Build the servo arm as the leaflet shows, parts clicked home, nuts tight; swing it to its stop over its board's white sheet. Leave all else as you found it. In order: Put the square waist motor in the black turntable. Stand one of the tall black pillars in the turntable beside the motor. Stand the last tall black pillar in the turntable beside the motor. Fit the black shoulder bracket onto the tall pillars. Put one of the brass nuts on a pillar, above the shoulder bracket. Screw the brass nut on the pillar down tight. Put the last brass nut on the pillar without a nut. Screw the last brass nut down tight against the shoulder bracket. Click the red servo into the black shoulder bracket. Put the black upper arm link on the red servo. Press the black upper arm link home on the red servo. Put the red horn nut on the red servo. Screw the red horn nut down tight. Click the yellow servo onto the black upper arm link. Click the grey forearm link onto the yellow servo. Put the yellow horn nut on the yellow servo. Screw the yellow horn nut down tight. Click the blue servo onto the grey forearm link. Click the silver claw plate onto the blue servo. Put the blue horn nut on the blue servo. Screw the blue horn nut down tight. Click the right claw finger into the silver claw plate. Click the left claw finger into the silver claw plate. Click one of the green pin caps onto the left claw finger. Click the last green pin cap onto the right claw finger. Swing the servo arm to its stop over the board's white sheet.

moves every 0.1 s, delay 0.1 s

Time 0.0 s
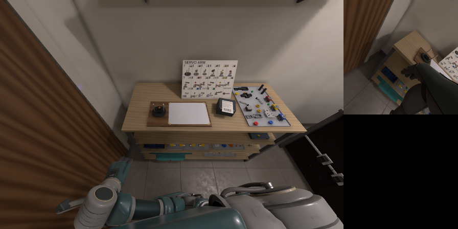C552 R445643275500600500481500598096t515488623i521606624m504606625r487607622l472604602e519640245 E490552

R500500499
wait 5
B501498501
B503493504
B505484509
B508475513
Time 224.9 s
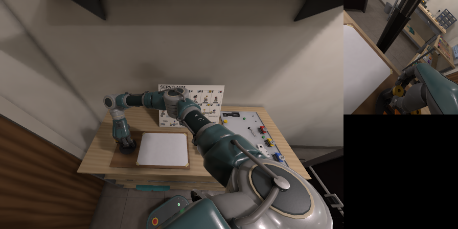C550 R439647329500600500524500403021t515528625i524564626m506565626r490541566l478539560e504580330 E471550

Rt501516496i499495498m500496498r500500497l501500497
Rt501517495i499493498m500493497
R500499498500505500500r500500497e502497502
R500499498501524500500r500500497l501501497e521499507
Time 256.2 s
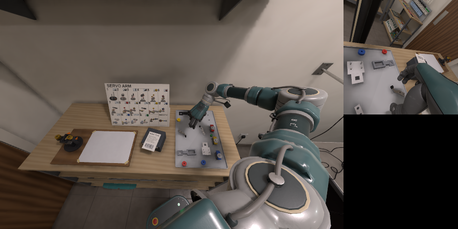C550 R539646355496600498432496427054t515513624i524581626m506581625r490540566l479539560e593566313 E471550

R550509512500463499500
R547513511500465498500
R541515510500469498500
R533516507500475498500
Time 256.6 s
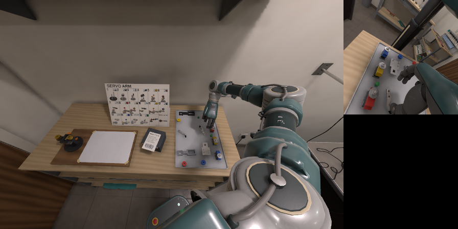C550 R560652361497600497477496403054t515513624i524581626m506581625r490540566l479539560e587569318 E471550

R521519503500484498500
R511517501500492498500
R504509499
hold
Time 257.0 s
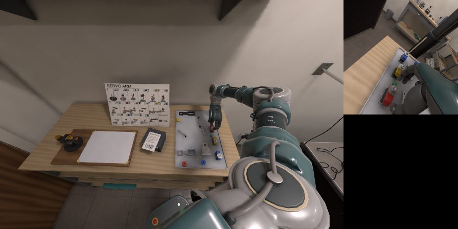C550 R568659362499600495497495400054t515513624i524581626m506581625r490540566l479539560e582573321 E471550

hold
R500499499
hold
hold
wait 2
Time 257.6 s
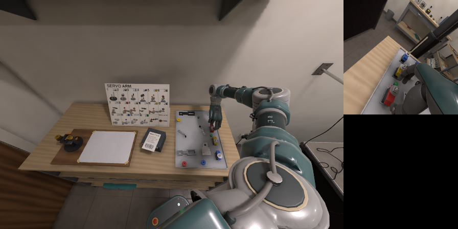C550 R569659362499600496497496400054t515513624i524581626m506581625r490540566l479539560e582573321 E471550

R498499498
hold
hold
hold
R499506498
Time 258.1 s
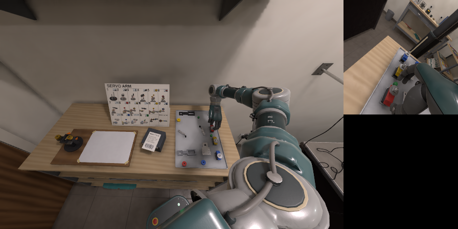C550 R568659362499600496497496400054t515513624i524581626m506581625r490540566l479539560e582573321 E471550

R500514497500501499500
R500517498
R500514498
R499508498
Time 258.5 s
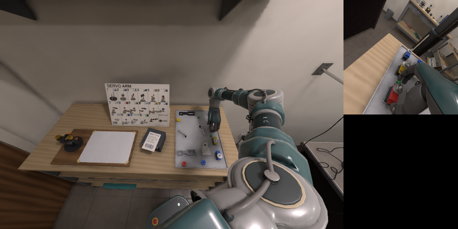C550 R568666362500600495496495400054t515513624i524581626m506581625r490540566l479539560e579577322 E471550

R500502498
hold
hold
Rt500507500i500494500m500495500
R499500499t500512500i500489500m500489500
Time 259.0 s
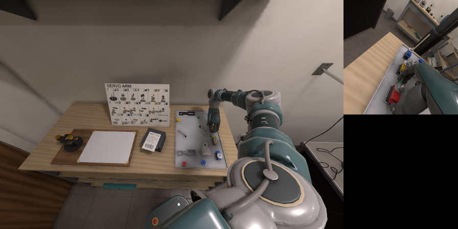C550 R568667362500600496496496400054t515513624i524581626m506581625r490540566l479539560e578577322 E471550

R499501499t500513500i500488500m500488500
R500502498t501500500i500499500m500499500e496499502
R500501498t501505499i499498499m500499499r500500499l500500499
Rt502512497i499495498m500497498r500500497l500500497
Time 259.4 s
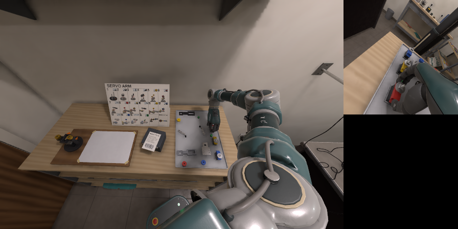C550 R568667362500600496496496400040t515520624i524574626m506574625r490540566l479539560e578576323 E471550

Rt502516497i499492498m500494498l501500497
Rt501515497m500494498r500500497
Rt501516497i499491499m500492499r500500497l501501497
hold
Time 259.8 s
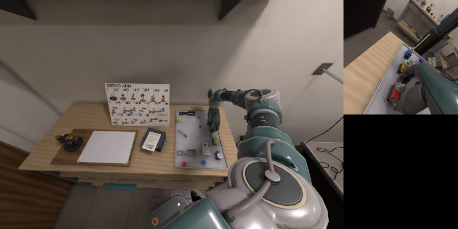C550 R568667362500600496496496400037t515522624i524573625m506573624r490540563l479539557e578576323 E471550

Rr500500497
R499498498m500493498r500500497l500500498
R499495498
R499491498r500501497l500500498
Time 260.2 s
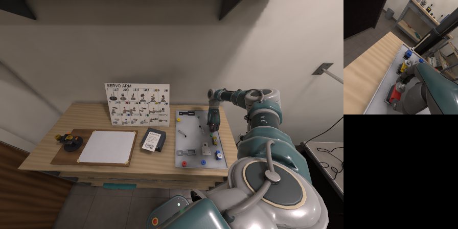C550 R568667362500600496496496400036t515521624i524572625m506572625r491540559l479540554e578576323 E471550

R500485498
R498480498500501500500
R488477496500507501500r499501499l500501499
R476476494500514500500
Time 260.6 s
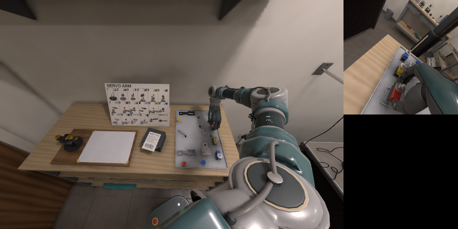C550 R567660362500600496494496400036t515522624i524572625m506572625r491541557l479540552e581573322 E471550

R465478491500520500500
R457480490500525501500r500502499l500501499
R453482489500528501500
R452485489500529500500e508492495
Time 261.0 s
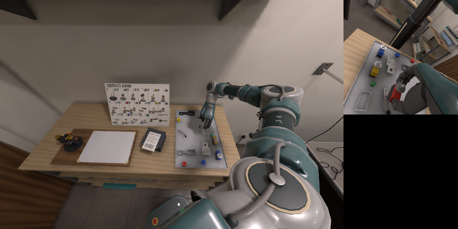C550 R552651359498600496463496407036t515522624i524572625m506572625r490542556l478541551e586570319 E471550

R452486488500529500500
R451487488500529501500
R453488488500529501500
R456490489500527501500
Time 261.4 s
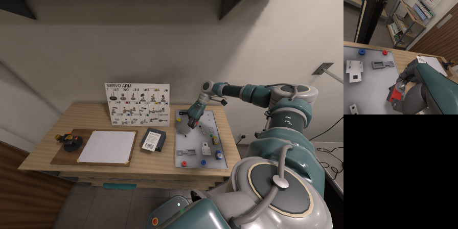C550 R531645354497600497428496431036t515522624i524572625m506572625r490543556l478542551e590566316 E471550

R462491491500523501500
R469493492500519501500
R482496495501512501500
R494499498
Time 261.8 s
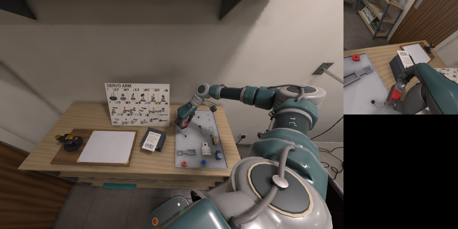C550 R516642351496600498410495457036t515522624i524572626m506572625r490543556l478542551e592565314 E471550

R499500499
hold
hold
hold
B502503500
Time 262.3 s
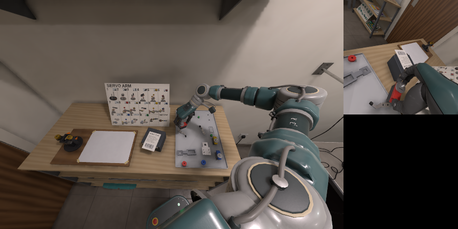C550 R515642351495600499409495459036t515522624i524572626m506572625r490543556l478542551e593565314 E471550

B506510500
B511519500
B517529500
B523539501
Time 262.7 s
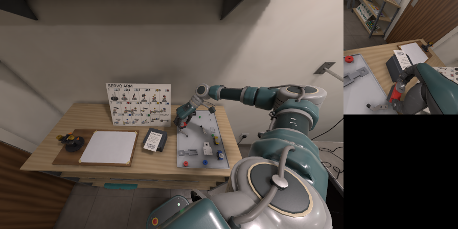C550 R514642351495600499409495459036t515522624i524572626m506572625r490543556l478542551e591565314 E471550

B527546501
B530551500
B532554500
B533556500
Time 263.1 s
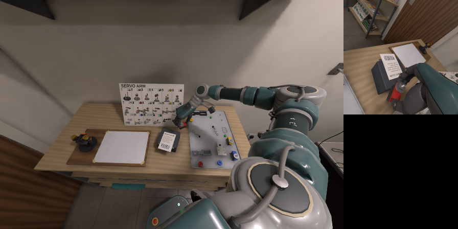C550 R515642351495600499409495458036t515522624i524572626m506572625r490543556l478542551e592565314 E471550

B533555500
B532552500
B529548500
B525542501
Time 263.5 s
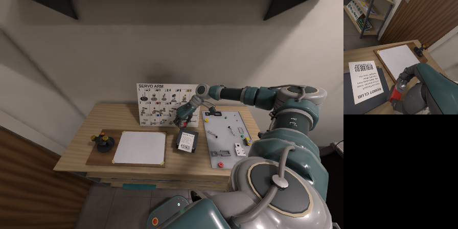C550 R515642351496600499409495459036t515522624i524572625m506572625r490543556l478542551e593565314 E471550

B520535500
B515526500
B510516500
hold
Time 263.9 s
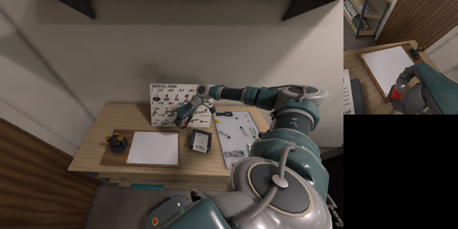C550 R516642351496600499409495459036t515522624i524572626m506572625r490543556l478542551e594565313 E471550

hold
hold
hold
hold
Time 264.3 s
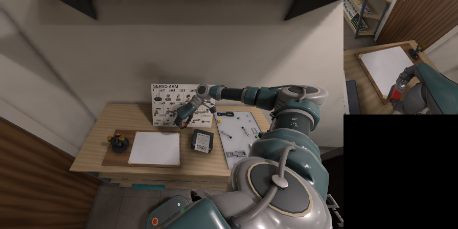C550 R516642351495600498409495459036t515522624i524572626m506572625r490543556l478542551e593565313 E471550

hold
hold
hold
hold
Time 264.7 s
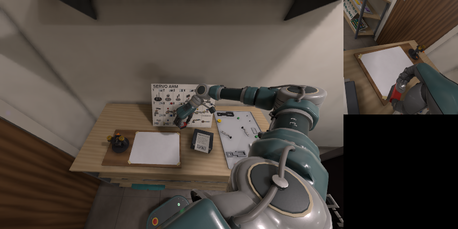C550 R515642351495600499409495458036t515522624i524572626m506572625r490543556l478542551e593565314 E471550

R485496495500509500500
R469494492500518500500
R458492490500524499500
R454492489500527499500
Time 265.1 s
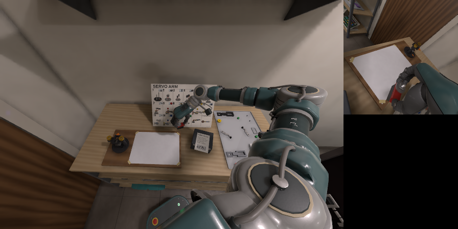C550 R509641350495600499404495471036t515522624i524572626m506572625r490543556l478542551e592565314 E471550

R457492489500526500500
R461492490501523501500
R464493491500522500500
R464494490500522500500
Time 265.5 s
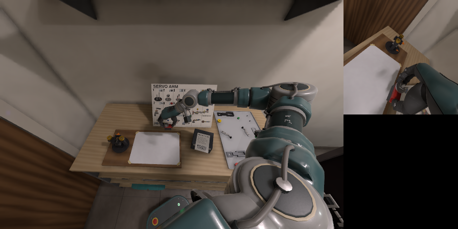C550 R491638346497600501400497508036t515522624i524572626m506572625r490543556l478542551e588565318 E471550

R464495490500522500500
R463494490500522500500
R457494490500526500500
R450493489500531500500e447518525
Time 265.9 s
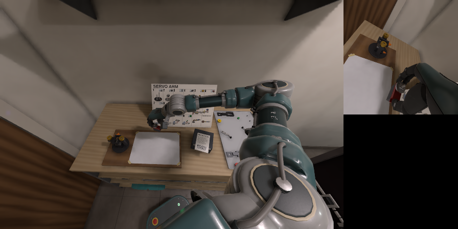C550 R475636343497600501409497540036t515522624i524572626m506572625r490543556l478542551e578568325 E471550

R446493489500533500500
R446494489500532500500
R446496488500532500500
R447496487500533500500e417516504
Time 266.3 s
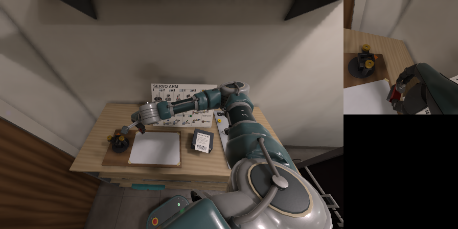C550 R453633339497600502437497577036t515522624i524572625m506572625r490543556l478542551e552577334 E471550

R448499487500533500500e417513496
R449501488500531500500e420512487
R454506489500528500500e430512481
R462510490500523500500
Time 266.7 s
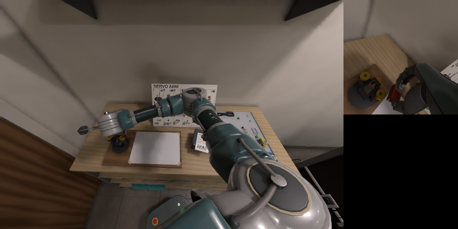C550 R431633334497600502480497598036t515522624i524572625m506572625r490543556l478542551e517584333 E471550

R476515493500515500500
R488517496500508500500
R496512498
hold
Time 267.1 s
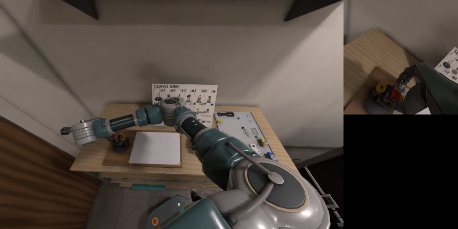C550 R420639331498600502505498600036t515522624i524572625m506572625r490543556l478542551e500589325 E471550

R500500499501500500500
hold
R500499499
R501500500500501500500
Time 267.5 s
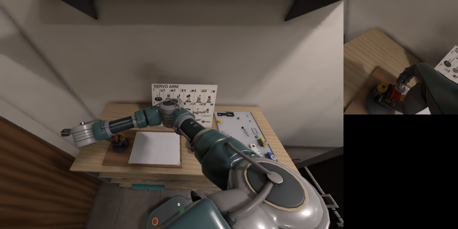C550 R419640331498600503506497600036t515522624i524572625m506572625r490543556l478542551e499589325 E471550

R501501501
R501501500500501500500
hold
R500500499
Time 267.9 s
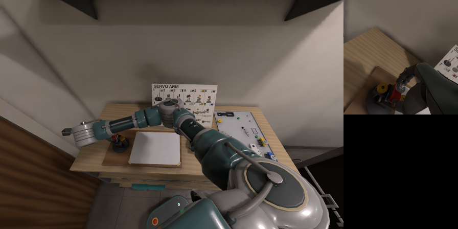C550 R420641331498600503507498600036t515522624i524572625m506572625r490543556l478542551e499590325 E471550

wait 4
R501499499
hold
hold
hold
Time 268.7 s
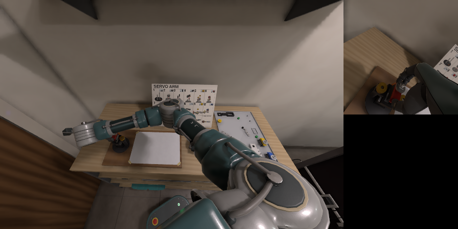C550 R420641332498600503507498600036t515522624i524572625m506572625r490543556l478542551e500590325 E471550

R499501498
R499502498500499499500
R499503498
R499503498500500500500
R500504498
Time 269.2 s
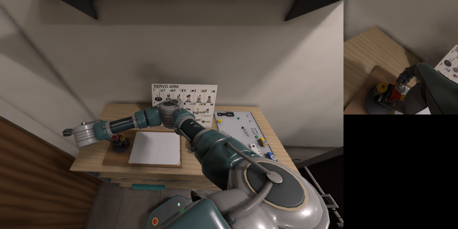C550 R420642331499600502506498600036t515522624i524572625m506572625r490543556l478542551e499590324 E471550

R500504499
hold
hold
hold
